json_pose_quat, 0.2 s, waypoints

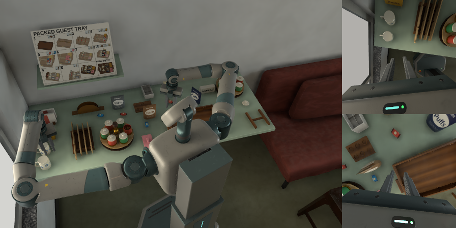R 508 -238 132, 1 0 -100, -74 -68 -1, 34. L 484 521 240, 0 0 -100, 0 -100 0, 30. Base. Camera -576 509 1558, 54 -38 -75, -54 -84 4
{"right": {"position": [0.508, -0.238, 0.132], "rotation": [0.003, -0.916, 0.402, -0.003], "gripper": 0.034}, "left": {"position": [0.484, 0.521, 0.240], "rotation": [0.002, 1.000, 0.002, 0.002], "gripper": 0.030}, "base": [0.000, 0.000, 0.000]}

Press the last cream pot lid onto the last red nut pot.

{"right": {"position": [0.489, -0.307, 0.131], "rotation": [-0.001, -0.924, 0.383, -0.002]}, "left": {"rotation": [0.003, 1.000, 0.007, 0.000]}, "base": [0.000, 0.001, 0.001]}
